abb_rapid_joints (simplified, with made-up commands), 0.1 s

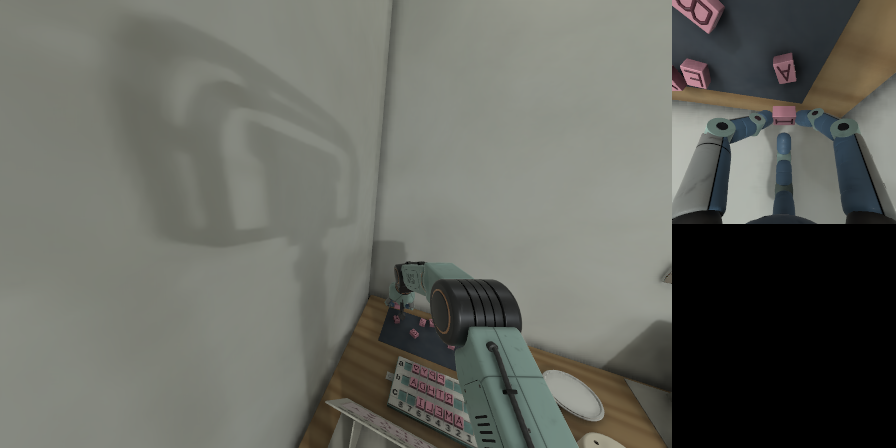R joints 6 52 65 -7 29 -43, 722 -97 62, 42 -12 -90, 68 70 22, 26, tips 0 -22 146, 19 12 147, -16 9 146. Torso joints 261. Base. Camera 65 203 742, 90 -7 -44, -7 -100 0
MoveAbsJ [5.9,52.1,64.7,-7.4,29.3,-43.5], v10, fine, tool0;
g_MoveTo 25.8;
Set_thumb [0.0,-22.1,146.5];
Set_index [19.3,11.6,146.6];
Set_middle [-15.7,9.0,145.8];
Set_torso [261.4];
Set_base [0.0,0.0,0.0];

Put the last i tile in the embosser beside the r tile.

MoveAbsJ [5.1,46.8,74.1,-18.9,27.4,-22.6], v500, fine, tool0;
g_MoveTo 10.5;
Set_thumb [0.0,-19.2,145.5];
Set_index [16.9,8.6,145.6];
Set_middle [-15.5,8.9,145.3];
